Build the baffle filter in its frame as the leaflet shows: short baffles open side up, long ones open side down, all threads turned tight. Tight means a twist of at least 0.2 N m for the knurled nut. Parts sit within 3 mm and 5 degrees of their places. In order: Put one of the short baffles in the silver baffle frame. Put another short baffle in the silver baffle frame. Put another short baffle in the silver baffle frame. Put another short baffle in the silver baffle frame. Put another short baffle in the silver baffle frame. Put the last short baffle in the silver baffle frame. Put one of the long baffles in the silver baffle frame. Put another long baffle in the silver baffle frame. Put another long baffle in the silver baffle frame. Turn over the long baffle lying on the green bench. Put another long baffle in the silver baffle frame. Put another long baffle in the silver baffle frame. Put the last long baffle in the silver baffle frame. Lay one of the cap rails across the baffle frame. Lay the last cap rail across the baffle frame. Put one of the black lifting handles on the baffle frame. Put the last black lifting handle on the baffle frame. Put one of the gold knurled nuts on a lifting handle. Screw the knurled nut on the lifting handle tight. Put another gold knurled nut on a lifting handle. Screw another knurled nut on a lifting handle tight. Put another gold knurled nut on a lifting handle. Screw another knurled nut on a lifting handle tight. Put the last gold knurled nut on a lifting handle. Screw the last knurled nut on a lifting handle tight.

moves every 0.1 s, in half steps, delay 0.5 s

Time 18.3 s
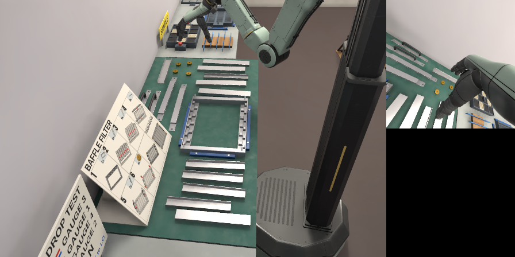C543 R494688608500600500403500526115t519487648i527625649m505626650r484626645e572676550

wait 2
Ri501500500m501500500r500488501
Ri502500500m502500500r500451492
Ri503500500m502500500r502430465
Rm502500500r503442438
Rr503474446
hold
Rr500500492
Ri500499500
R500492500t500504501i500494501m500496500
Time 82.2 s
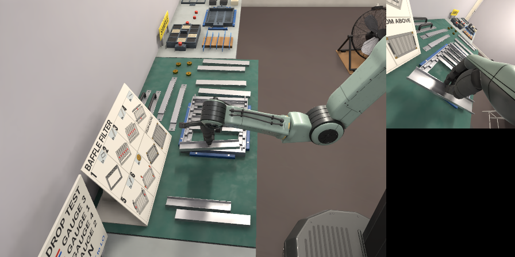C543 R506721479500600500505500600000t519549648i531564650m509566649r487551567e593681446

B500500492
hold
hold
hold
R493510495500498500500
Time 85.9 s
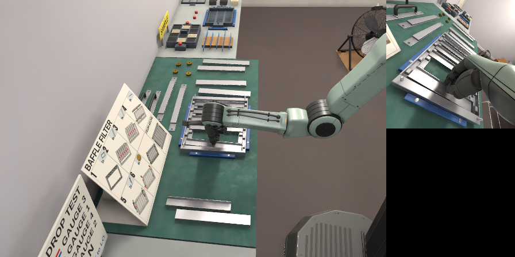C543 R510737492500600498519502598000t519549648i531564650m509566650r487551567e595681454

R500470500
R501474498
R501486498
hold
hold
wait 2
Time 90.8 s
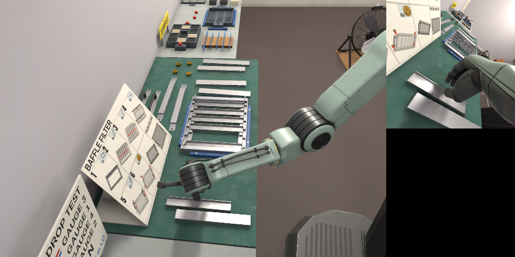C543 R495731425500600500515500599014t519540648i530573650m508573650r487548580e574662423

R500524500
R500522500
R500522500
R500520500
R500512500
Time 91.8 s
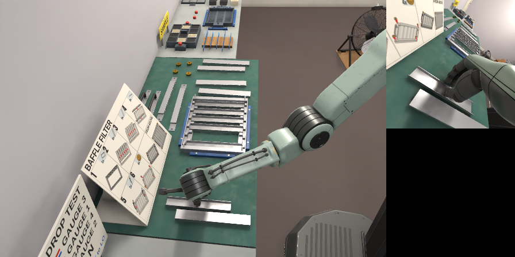C543 R495739425500600500514500599014t519540648i530573650m508573650r487548580e573661422

Rt501504501i500495500m500495500
Rt500503500i500495500m500495500
Rt500504500i500499500m499500500
Rt500506499
Rt500505500
Rt500505500
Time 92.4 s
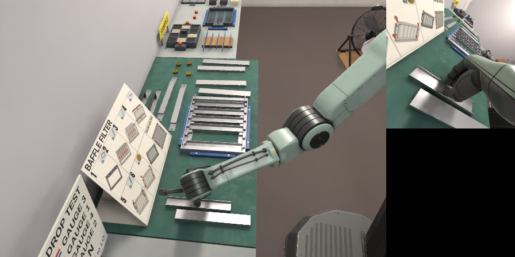C543 R495739424500600500514500599008t519541648i530569650m508569650r487548580e573661422

Rt500501500i500499500m501499500
Rt501503499i500496499m500497499r500500499
Rt501506497i499495498m500495498r500500496
Rt501509497i499494498
Rr500500496
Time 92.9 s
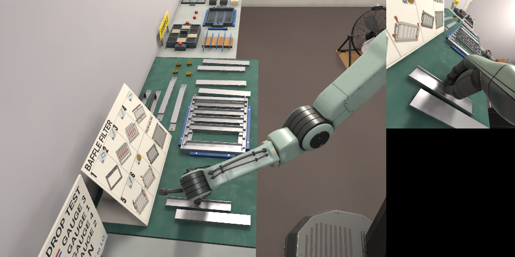C543 R495739424500600500514500599002t519547649i531567650m508568650r487548580e573661422

Rm500496498r500500497
Rr500500497
R500498500r500501497
R500488500r500501497
R500472503
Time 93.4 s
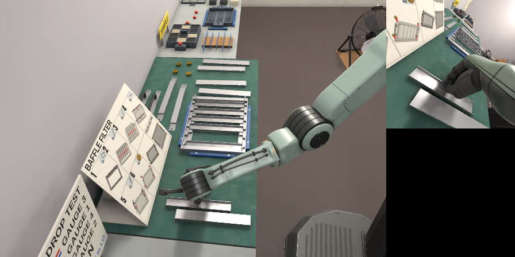C543 R495739424500600500514500599000t520549648i531566650m508566649r487548576e573661422

R503454520r500501497
R510444544
R516452578
R522464604r500501498
R525478616
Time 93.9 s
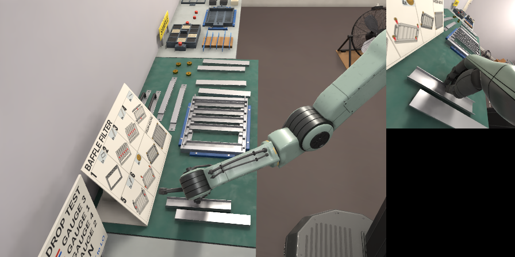C543 R495737425500600500514500599000t520549648i531565650m508566649r487549571e574661423

R526488619
R526496619
R526498619
R524500618
R525500616
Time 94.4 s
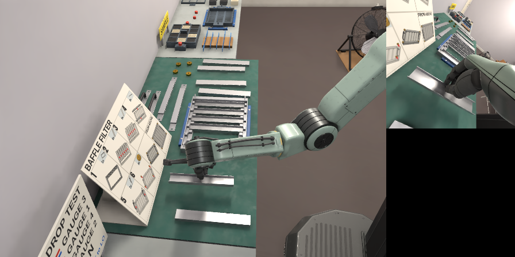C543 R499725443499600499514501599000t520549648i531565650m508566649r487551568e581671432

R525502616
R524502611
R522508597
R516516578
R511522550
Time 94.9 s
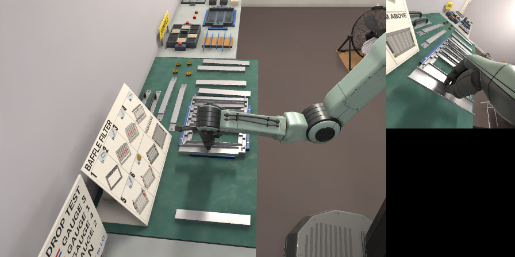C543 R506724476500600499514501599000t520549648i531565650m508566649r487551567e590679446

R506524526
R501516508
hold
hold
R500500500
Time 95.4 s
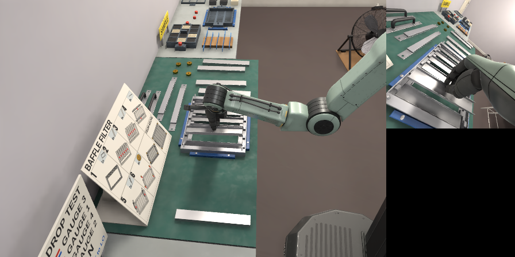C543 R512727503500600499514501599000t520549648i531565650m508566649r487551567e595682457

hold
hold
hold
R500502497506502499500
R501506496510504500500
R500512497507504500500
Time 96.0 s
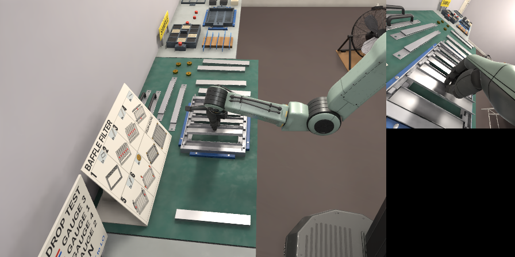C543 R512730505500600500514500599000t520549648i531565650m508566649r487551567e596682458

R501518498
R500516500
R500514500
R500514500
R500514500
R500512500
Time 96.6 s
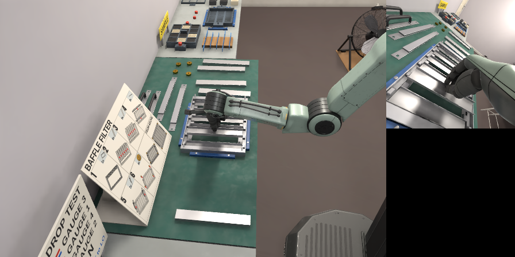C543 R512731505500600505516495599000t520549648i531565650m508566649r487551567e596682457

R500510500
R500508500
R500506500
hold
hold
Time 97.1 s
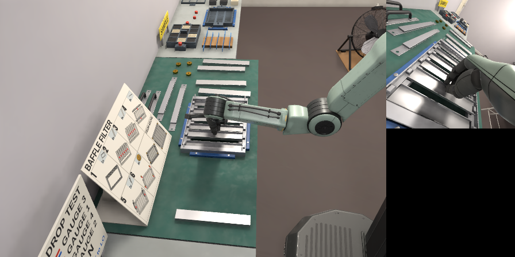C543 R512736505500600505516495599000t520549648i531565650m508566649r487551567e596682457

hold
Rt500509497m500498500r500501500
hold
hold
R500500500
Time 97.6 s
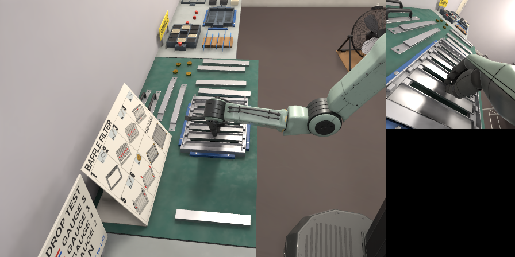C543 R512737505500600505516495599000t520549648i531565650m508565649r487551567e596682457

hold
hold
hold
R500500500
hold
hold
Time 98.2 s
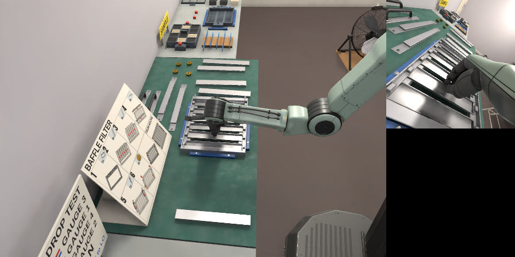C543 R512737504500600505516495599000t519549648i531565650m508566650r487552567e596682457

hold
R502502501t500506498i499497499
R502504501t500502500i500499500m500499500
Rt500499500i500501500m500501500
R501504498
R501504496t500500499i500501499m500502500
R499504494t500499500i500501500m500502501
Rt500497500i500504500m500504500
R500502497t500492500i500508500m500508500r500498504
R500496497t500489500i500511500m500513500r500498506
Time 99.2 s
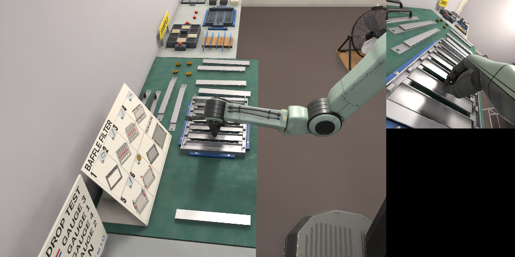C543 R512737505500600505516495599000t519547649i531566650m509565650r487552567e596682457

R502486501t500488500i500513500m499517500r500499506
R503470510t500488500i500516500m499519500r500499507
R504460522t500490500i500515500m500511500r500499506
R509464556i500505500m500502501r500499505
R516476588i500499500m500497501
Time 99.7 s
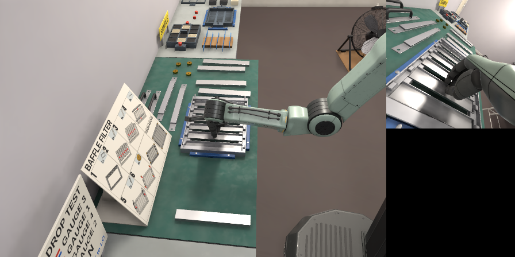C543 R512738504500600505516495599007t519544648i531570649m508569649r487551568e596682456

R520488603497502500500i500496501m500497501
R521496608497502500500
R522500611i500499500
R521500608500502500500m500499500
R521500608499502502500
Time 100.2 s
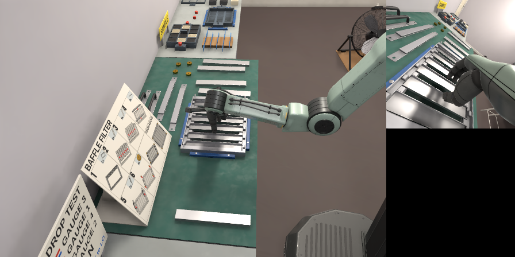C543 R513730510500600505516495599043t519527648i531590649m508590649r487549578e596682459

R520498610499500502500
R519498607500500500500
R519498602500502500500
R516502585
R513506568
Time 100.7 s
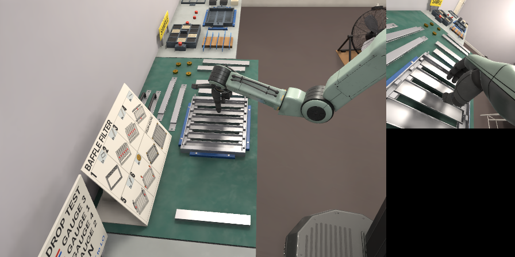C543 R519729540501600502518498598041t519526648i531586650m508587650r487549579e595679471

R509512546502500501500
R505516528
R502512511
hold
R498500499500500500500
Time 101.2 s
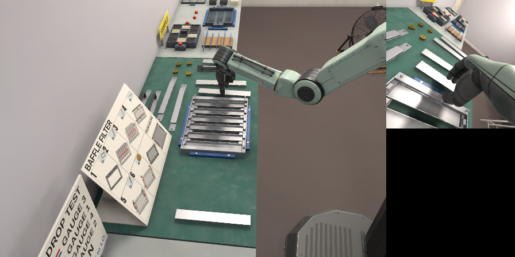C543 R525729568500600500519500598041t519526648i531586650m508586650r487549579e592672486

R498500499
hold
hold
R500510497
R498520496
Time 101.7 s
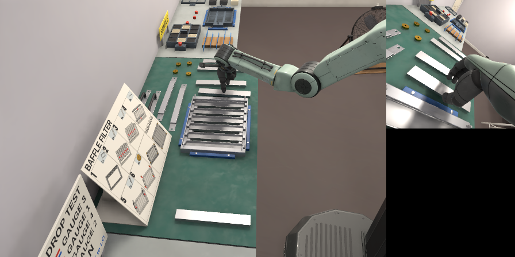C543 R526732575500600500519500598041t519526648i531586650m508586650r487549579e592669491

R500524497
R500522500502502501500
R500524500
R500520500
R501512498
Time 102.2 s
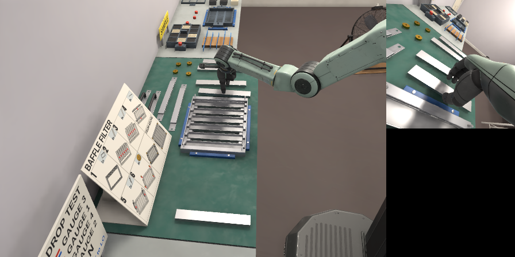C543 R526733575500600500519500598041t519526648i531586650m508586650r487549579e591669491

hold
hold
Rt500500501i500499500m500498499
Rt500504500i500496500m500495499
Rt500504500m500495500
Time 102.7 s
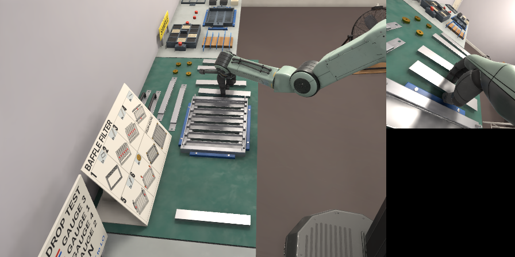C543 R526739575500600500520500598041t519526648i531586650m508586650r487549579e591669491

Rt500505500i500496500
Rt500499500i500496500m500501500
Rt501500500i500501500m500499500
Rt501507499i500498500m500496499r500500499
Rt501516497i499495499m500492498r500500496
Rt501520495i499491498m500491497
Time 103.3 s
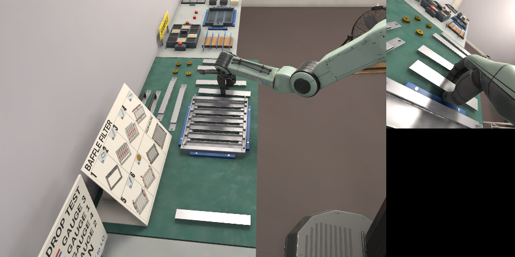C543 R526739575500600501520500598034t519530649i531583650m508582650r487549579e591669491

Rr500500496
Rt501519495i499490498m500489497r500500497
Rr500500497
R500498500r500501497
R500486500
R498468499r500501497
R496444485500498500500
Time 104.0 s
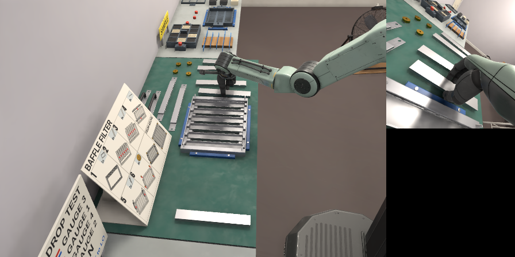C543 R526739575500600501519500598031t520532649i531582650m508582650r487549575e591669491

R491432464r500501497
R479446429500496500500
R471470399498494499500
R473494397498494499500
R475512414498494499500
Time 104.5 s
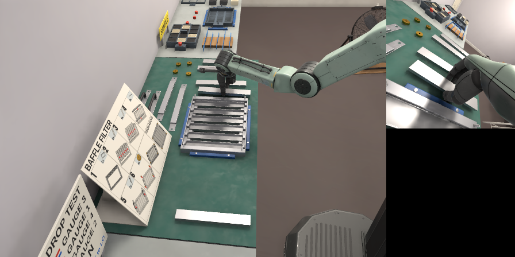C543 R526736575500600501520499598031t520531649i531581650m509581650r487550571e591669490

R485524442
R492528470
R496520488
hold
hold
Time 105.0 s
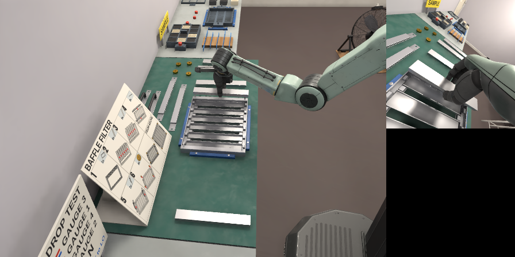C543 R520725555499600501515499599031t520531649i531581650m509581650r487551568e594676479

hold
hold
R501500498502500494500
R500502497504500491500
R498508499503502492500
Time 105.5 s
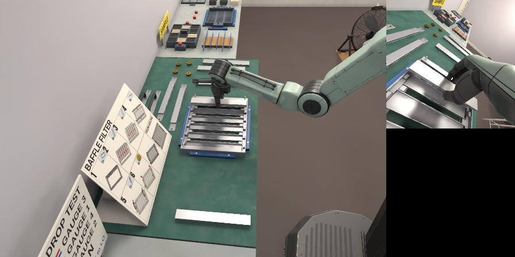C543 R518730546500600500514500599031t520531649i531581650m509581650r487551568e594677475

R498512499500502493500
R496510499
R494506501
R497508500501500506500
R501512498501498508500
R503514500501498508500
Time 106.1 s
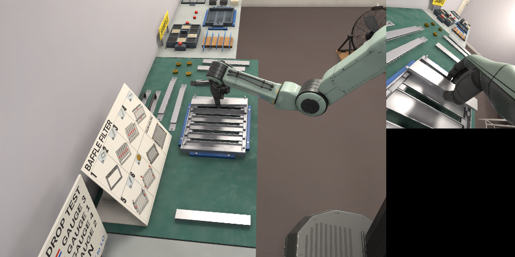C543 R518731546505600502515498599031t520531649i531581650m509581650r487551568e592676475

R503514500501500506500
R503512500
hold
R500502500
R500500500
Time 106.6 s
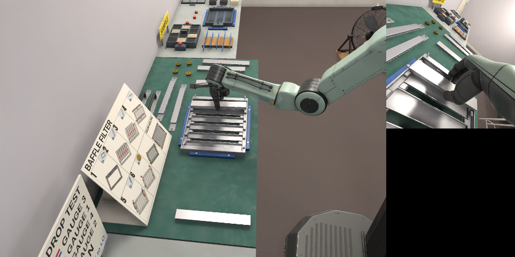C543 R517734546504600502514498599031t519531649i531581650m509581650r487551568e592676475

hold
hold
hold
Rt501510498i500496499m499494498
Rt501500500i500499500m500499500
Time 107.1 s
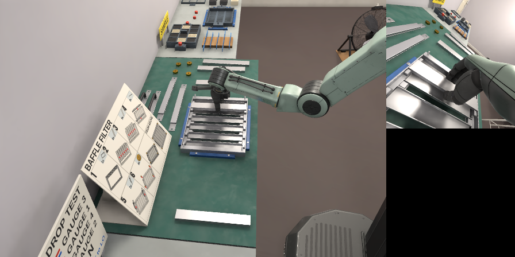C543 R518737546501600502515498599031t519531649i531581650m509581650r487551568e594677475

Rt500499500i500501500m500501500
R500498500
R500492500t499500500i500501500m500501500
R502484501i500501500m500501500
R505468506t500496500i500505500m500505500r500500501
R514454515499500502500t500497500i500504500m500504500r500498505
R534454542r500497508
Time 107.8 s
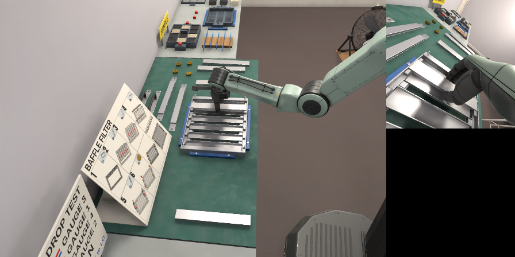C543 R518736546501600502514497599034t520529649i531582650m508582651r487551568e594677475

R556464569500502500500r500498508
R569478586r500500506
R573492591
R574498592498502499500m500499500r500500502
R573498591m500499499
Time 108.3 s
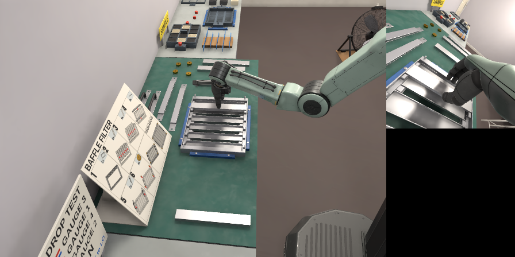C543 R519729547500600502514498599041t519526649i531586650m509587651r487550570e595678475

R573500591
R573500591
R573498591502502501500
R573498591
R574500589500502500500
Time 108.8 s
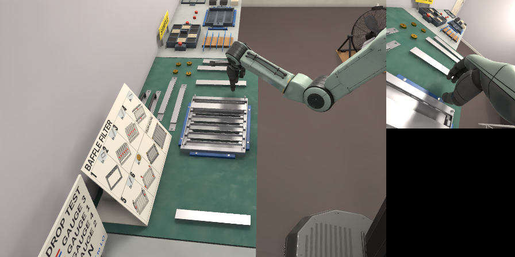C543 R538724570500600501516499599042t519526649i531587650m509587651r487549579e602679484

R573498591
R571500590
R567500585502502501500
R560500575
R548502561
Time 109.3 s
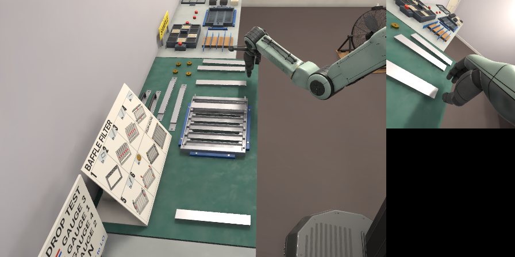C543 R558724596500600501517499599041t519526649i531587650m509586650r487548579e609676496

R533508540
R520514524
R507510510
hold
hold
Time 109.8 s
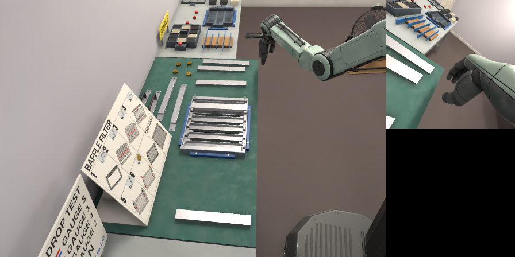C543 R577724620500600500518500598041t519526649i531587650m509586650r487548579e614667512

hold
hold
B506500500
B517500500
R497502500498500499500 B530500500
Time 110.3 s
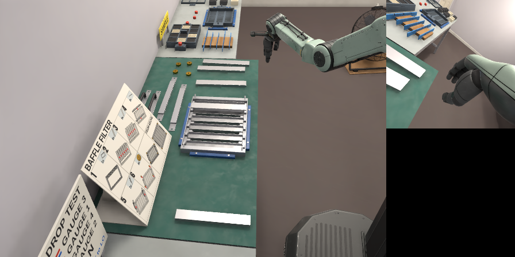C543 R583726626500600500518500598041t519526649i531587650m509586650r487548579e615663517

B540500500
R492504501 B547500499
B552500499
B554500499
B553500499
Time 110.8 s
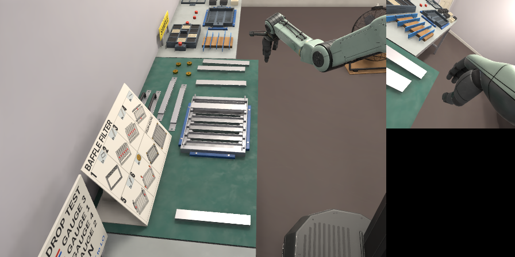C543 R580726627499600501518499598041t519526649i531587650m509586650r487548579e612664517

B550500500
B544500500
B535500500
B524500500
B512500500
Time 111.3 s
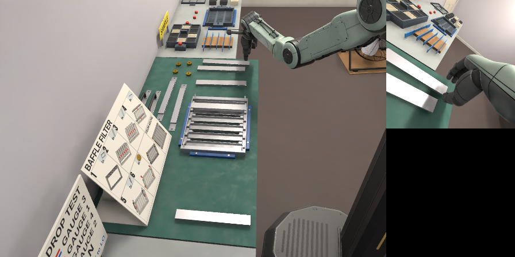C543 R554726634500600500518500598041t519526649i531587650m509586650r487548579e587663525

hold
hold
hold
hold
R497502500
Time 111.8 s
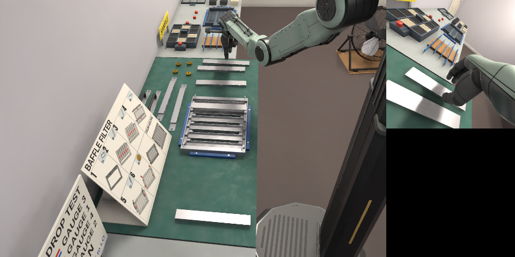C543 R533727640500600500518500598041t519526649i531587650m509586650r487548579e566663530

R496510495
R497518490
R497524493
R497520498
R498512499
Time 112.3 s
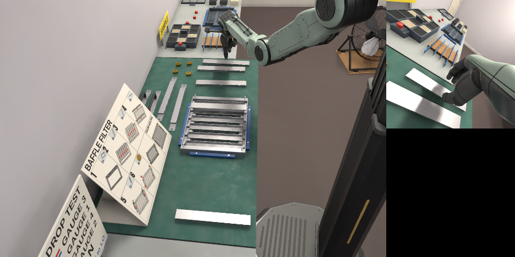C543 R533727640500600500518500598041t519526649i531587650m509586650r487548579e565663531

hold
hold
hold
hold
hold
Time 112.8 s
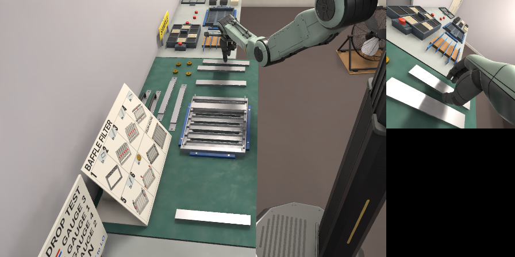C543 R532731639500600500518500598041t519526649i531587650m509586650r487548579e565663530

R501508506
R501518508
R501522506
R500522500
R500522500
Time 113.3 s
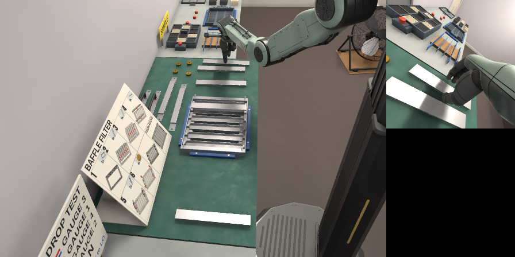C543 R532732639500600500518500598041t519526649i531587650m509586650r487548579e565664530

R500520500
R500512500
hold
hold
hold
